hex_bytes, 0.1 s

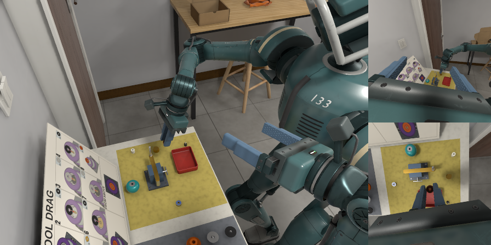R -76 716 661, -30 95 -14, -43 0 90, 18. L 109 380 360, -66 11 74, 72 38 58, 110. Base. Camera 841, -1 69 72, 100 2 0

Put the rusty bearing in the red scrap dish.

7247C18958107FE7E3E05800800800800800800000800800800
